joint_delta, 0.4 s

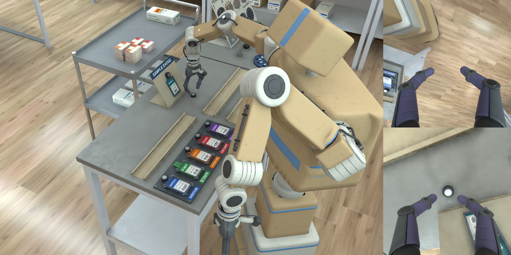R joints 83 71 -124 53 -54 21 46, 281 -669 43, 0 0 -100, 83 56 0, 41, tips 0 -29 146, 0 29 146. L joints 138 -17 146 126 36 19 73, 324 332 226, 0 0 -100, 22 98 0, 53, tips 0 35 146, 0 -35 147. Torso joints 622. Base. Camera 492 925 1204, -9 -74 -66, -99 13 0

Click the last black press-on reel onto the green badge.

R490497502499508501506501t500500500i500500500 L500500500500500500500499t500500500i500499500 B500500500
